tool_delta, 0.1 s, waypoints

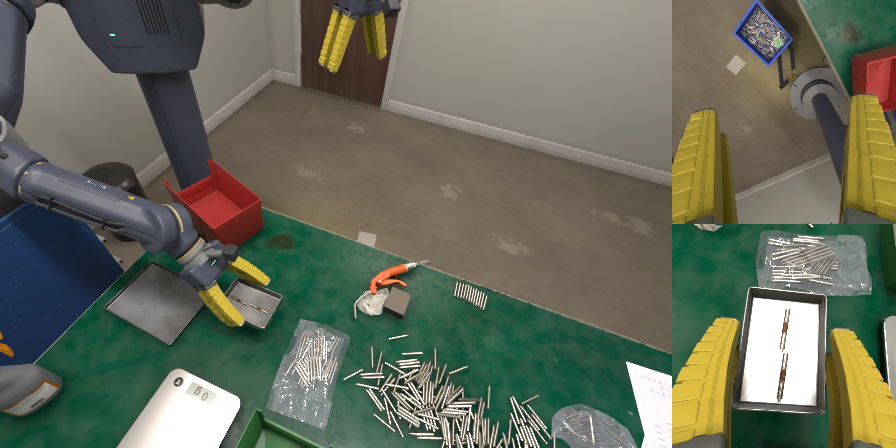R -142 669 338, 64 72 -26, -38 0 -93, 82. L 59 310 737, 0 100 0, -78 0 -63, 110. Camera 756, 5 76 65, 100 -7 0

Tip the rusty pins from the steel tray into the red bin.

R529475442488492514491 L500500500500500500501
